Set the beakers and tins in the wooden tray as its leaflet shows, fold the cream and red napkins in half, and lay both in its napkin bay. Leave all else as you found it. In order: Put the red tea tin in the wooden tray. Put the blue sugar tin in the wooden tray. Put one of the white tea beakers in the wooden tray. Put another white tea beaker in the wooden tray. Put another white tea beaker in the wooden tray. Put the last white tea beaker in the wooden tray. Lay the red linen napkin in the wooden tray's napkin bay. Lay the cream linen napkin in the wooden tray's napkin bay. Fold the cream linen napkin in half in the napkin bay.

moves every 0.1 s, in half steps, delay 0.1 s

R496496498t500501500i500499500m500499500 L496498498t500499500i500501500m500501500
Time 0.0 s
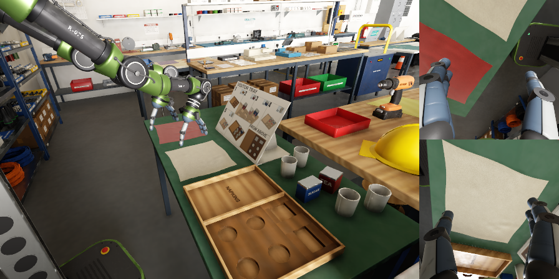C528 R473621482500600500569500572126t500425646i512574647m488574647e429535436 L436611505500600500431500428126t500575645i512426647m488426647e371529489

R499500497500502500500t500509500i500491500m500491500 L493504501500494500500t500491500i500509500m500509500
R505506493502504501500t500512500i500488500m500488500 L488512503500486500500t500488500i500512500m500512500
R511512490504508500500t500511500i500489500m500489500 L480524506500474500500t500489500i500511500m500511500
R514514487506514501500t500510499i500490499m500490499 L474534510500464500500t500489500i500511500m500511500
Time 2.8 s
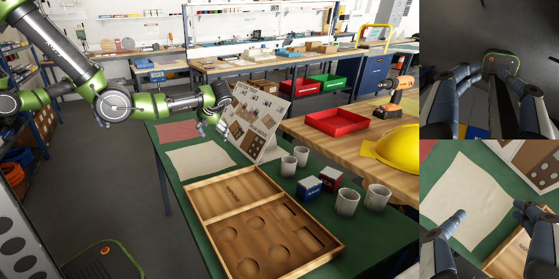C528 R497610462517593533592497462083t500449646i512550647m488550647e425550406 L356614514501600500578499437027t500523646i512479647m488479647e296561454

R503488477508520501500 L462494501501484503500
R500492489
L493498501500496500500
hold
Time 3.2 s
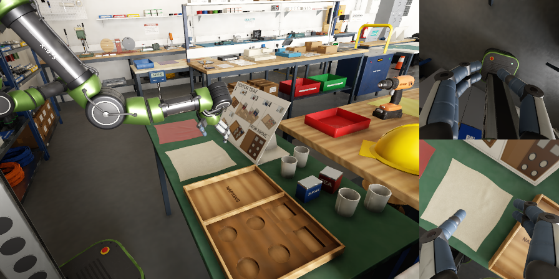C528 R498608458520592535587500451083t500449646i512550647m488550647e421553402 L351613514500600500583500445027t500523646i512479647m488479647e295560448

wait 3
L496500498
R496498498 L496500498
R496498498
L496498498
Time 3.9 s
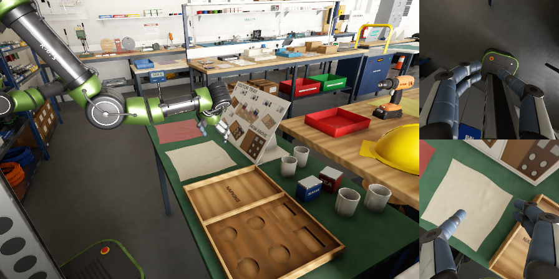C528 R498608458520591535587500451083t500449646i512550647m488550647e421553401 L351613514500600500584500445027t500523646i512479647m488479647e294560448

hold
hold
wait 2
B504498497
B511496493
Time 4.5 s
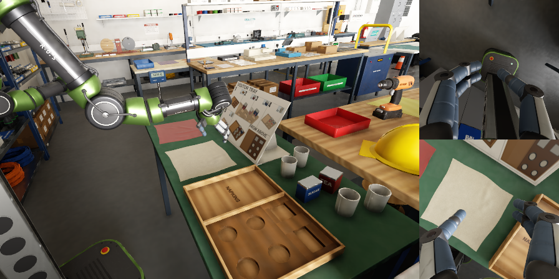C528 R498608458520591535587500451083t500449646i512550647m488550647e421553401 L350613514500600500584500445027t500523646i512479647m488479647e294560448

B519493489
B527490485
B534487480
B540484476
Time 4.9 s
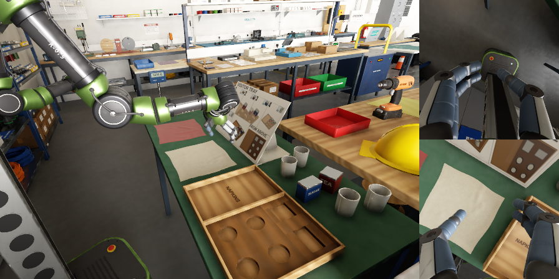C528 R508607456521591535585500448083t500449646i512550647m488550647e428553402 L362613517500600500582500442027t500523646i512479647m488479647e302560452

B544482473
B549480470
B553479468
B556478466
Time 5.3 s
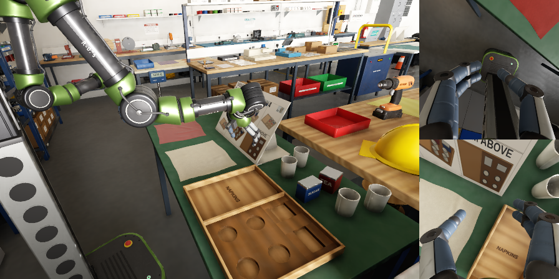C528 R531608449524591533581500441083t500449646i512550647m488550647e445553402 L391613523500600500576500436027t500523646i512479647m488479647e324560462

B557477465
B558476464
B559476464
B558476465
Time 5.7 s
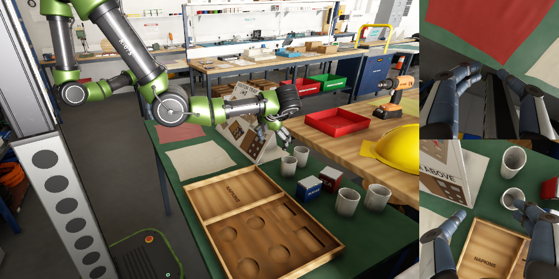C528 R558608439527592530574500433083t500449646i512550647m488550647e467553401 L427613527500600500569500428027t500523646i512479647m488479647e353560473

B556477466
B553479468
B549481470
B544483473
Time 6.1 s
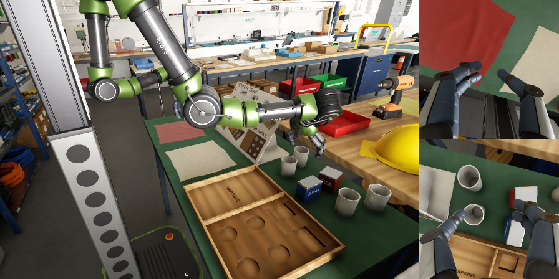C528 R583608426530592527567500426083t500449646i512550647m488550647e489553397 L461613526500600500562500421027t500523646i512479647m488479647e383560480

B538485476
B532487480
B526490485
B519493489
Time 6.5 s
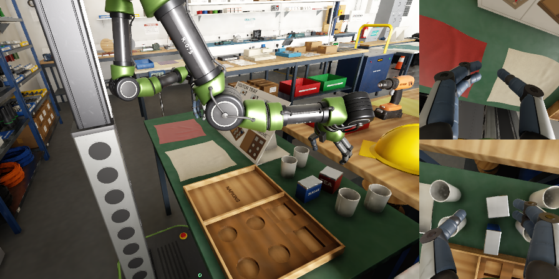C528 R599608416531592525562500422083t500449646i512550647m488550647e504553393 L484613524500600500556500417028t500523646i512479647m488479647e404560483

B511496493
hold
hold
R490514502500496498500
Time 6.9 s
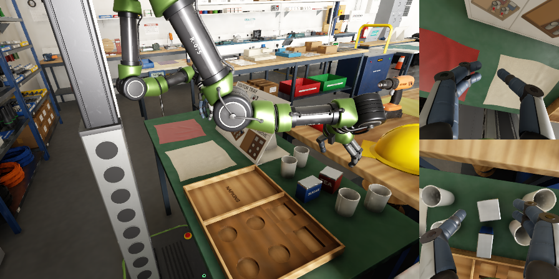C528 R603608413532592525561500421083t500449646i512550647m488550647e509553391 L489613523500600500555500417028t500523646i512479647m488479647e411560484

R490534502500492498500
R494552502
R498550502
R498534500500498500500
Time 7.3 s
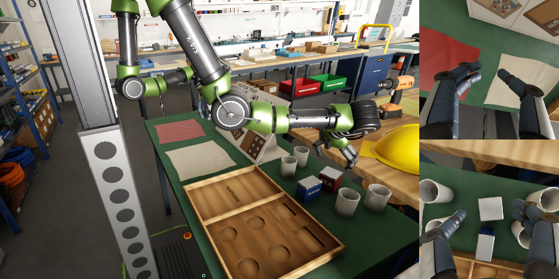C528 R601614413532591526564500423083t500449646i512550647m488550647e509553392 L489613523500600500555500417028t500523646i512479647m488479647e411560484

R496516500
hold
hold
hold
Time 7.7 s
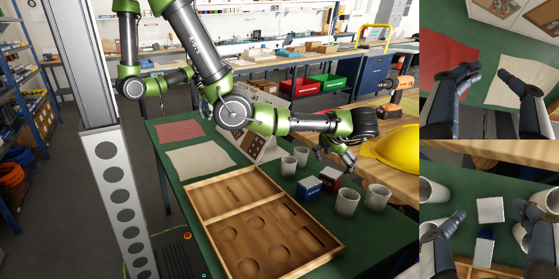C528 R601617413532591526564500423083t500449646i512550647m488550647e510553391 L489613523500600500555500417028t500523646i512479647m488479647e411560484

hold
hold
R500498500
R502498500
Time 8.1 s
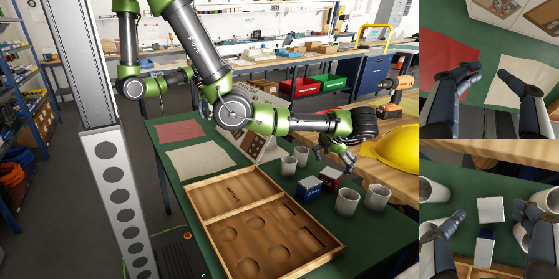C528 R601617413531591526564500423083t500449646i512550647m488550647e510553392 L489613523500600500555500417028t500523646i512479647m488479647e411560484

hold
hold
hold
R498518498500498500500
R498538498t500504500i500496500m500496500
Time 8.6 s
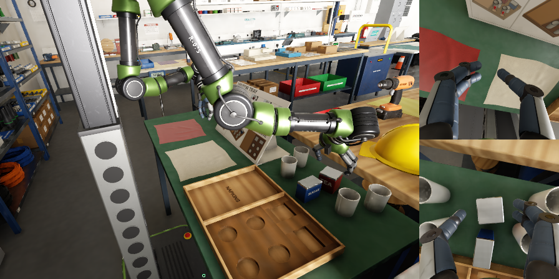C528 R602617413531591526564500423083t500449646i512550647m488550647e510552391 L489613523500600500555500417028t500523646i512479647m488479647e411560484

R498554496500496500500t500512500i500488500m500488500
R500556498
R498552498t500512500i500488500m500488500
R498544500t500503500i500498500m500498500
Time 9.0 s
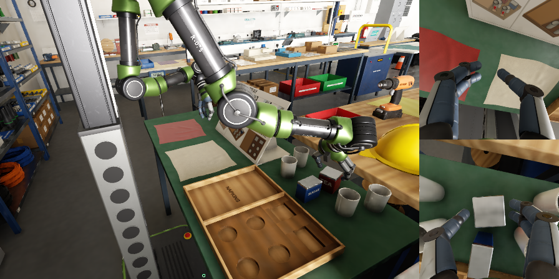C528 R602625413531591527565500424066t500458646i512541647m488541647e513551391 L489613523500600500555500417028t500523646i512479647m488479647e411560484

R498526500t500511498i500492499m500492499
Rt500520495i500485497m500486497
Rt500526493i500479496m500479496
Ri500480496m500480496
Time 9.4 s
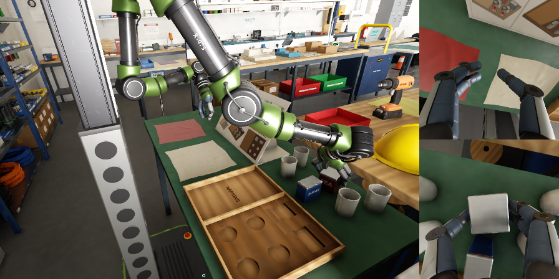C528 R602631413531591527566500424055t500464645i512536646m488536646e515550391 L489613523500600500555500417028t500523646i512479647m488479647e411560484

Rt500526493i500478495m500478495
hold
Ri500478495
R496496500
R496474500
R496446498
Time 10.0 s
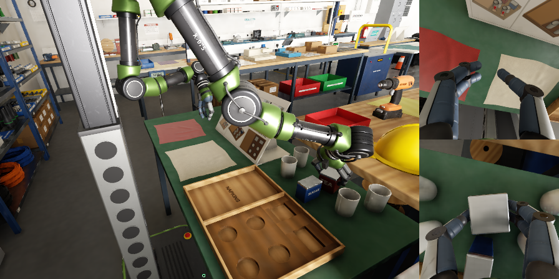C528 R602631413531591527566500424054t500465645i512536646m488536646e515550391 L489613523500600500555500417028t500523646i512479647m488479647e411560484

R492410496500504498500
R482388490500510496500
R464390482502516492500
R444404472502520490500
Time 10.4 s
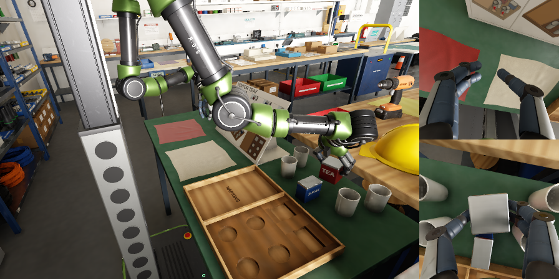C528 R600616412533591525563499422054t500465645i512536646m488536646e509553391 L489613523500600500555500417028t500523646i512479647m488479647e411560484

R418432460500520490500
R398454450500520490500
R384478442498518492500
R378494438498516492500
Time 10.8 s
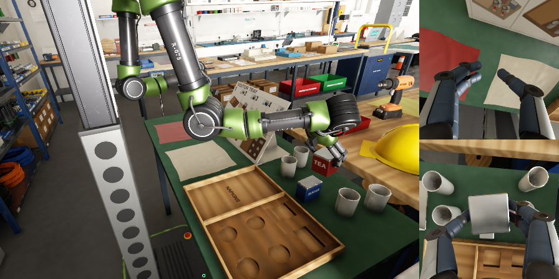C528 R587605405541589521553496415054t500465645i512536646m488536646e491559391 L489613523500600500555500417028t500523646i512479647m488479647e411560484

R378510438498514494500
R380522436498514494500
R384534436496512496500
R390546436496512496500
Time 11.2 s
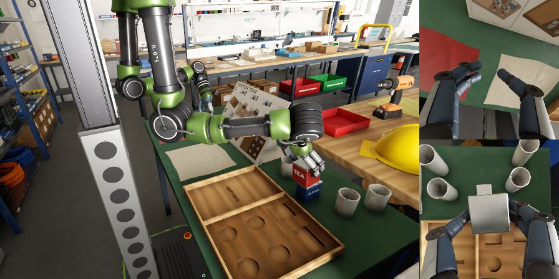C528 R566607393547587517545493411054t500465645i512536646m488536646e469562395 L489613523500600500555500417028t500523646i512479647m488479647e411560484

R406558444496510496500
R424570454496508496500
R450572470498506498500
R472564484
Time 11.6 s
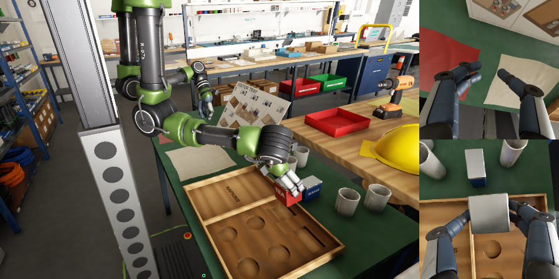C528 R551617384550586512540490409054t500465645i512536646m488536646e456561402 L489613523500600500555500417028t500523646i512479647m488479647e411560485

R488542492
hold
hold
hold
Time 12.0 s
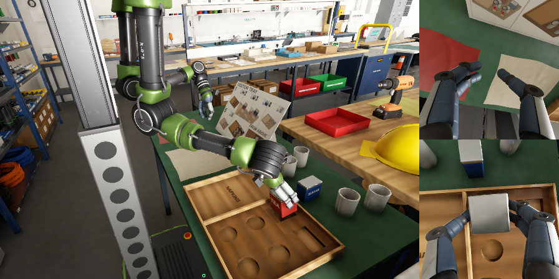C528 R549624382550586512539490408054t500465645i512536646m488536646e455560403 L489613523500600500555500417028t500523646i512479647m488479647e411560485

hold
R498508502498500500500
R498516502
R494516504
R490508504500500502500
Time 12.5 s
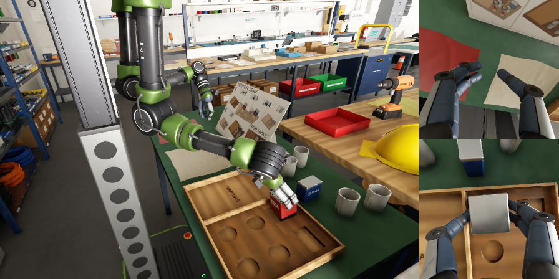C528 R549626383550586511539489408054t500465645i512536646m488536646e454560403 L489613523500600500555500417028t500523646i512479647m488479647e411560485

R492504504502500508500
R498504500504500512500
R506508498506500516500
R508510496508500518500
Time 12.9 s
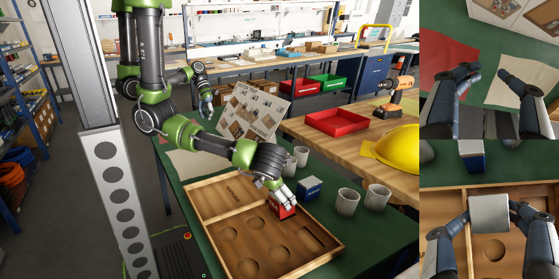C528 R548627383546588512539492408054t500465645i512536646m488536646e455560403 L489613523500600500555500417028t500523646i512479647m488479647e411560485

R508512496508500516500
R508512496506500512500
hold
hold
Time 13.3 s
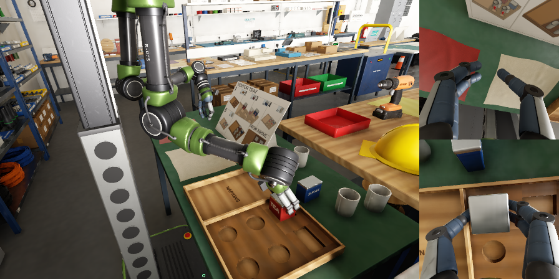C528 R550629382538591515540499408054t500465645i512536646m488536646e461561399 L489613523500600500555500417028t500523646i512479647m488479647e411560485

hold
Rt500519496i500483497m500483497
Rt500507499i500494499m500494499
Rt500499500i500501500m500501500
Rt500498500i500502500m500502500
Rt500497500i500503500m500503500
Rt500496500i500504500m500504500
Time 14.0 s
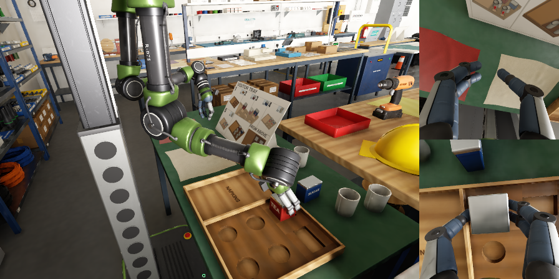C528 R550629382537591516540499408058t500462645i512538646m488538646e462561399 L489613523500600500555500417028t500523646i512479647m488479647e411560485

Rt500491500i500508500m500507500
Rt500493500i500506500
hold
hold
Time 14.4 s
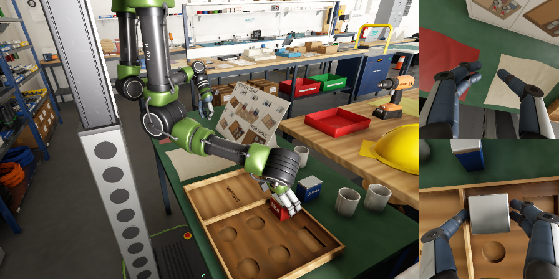C528 R550630382537591516540499408074t500454645i512545646m488545646e462561399 L489613523500600500555500417028t500523646i512479647m488479647e411560485

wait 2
R498496500
R498478500t500500501
R498456500t500501500i500499500m500499500
R500432502t500507500i500496500m500496500
R502422504t500503500i500497500m500497500
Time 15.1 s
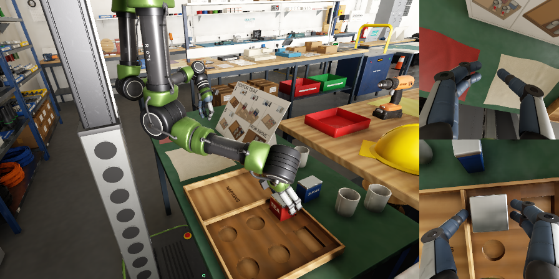C528 R550626382538591515540499408074t500454645i512545646m488545646e461561399 L489613523500600500555500417028t500523646i512479647m488479647e411560485

R514432514500500498500t500508500i500493500m500493500
R528452524498500498500t500499500i500499500m500499500
R552478540i500501500m500501500
R572496552
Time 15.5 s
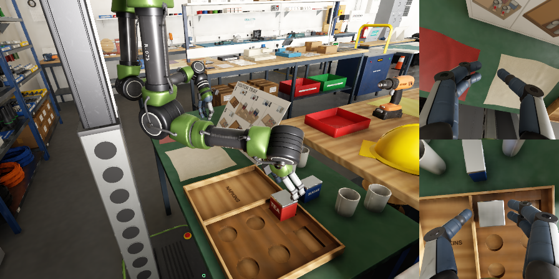C528 R552615384538591515539499408062t500460645i512540646m488540646e461561399 L489613523500600500555500417028t500523646i512479647m488479647e411560485

R588500562502496500500
R596494564502492500500
R590492560502492500500
R576496552502492500500
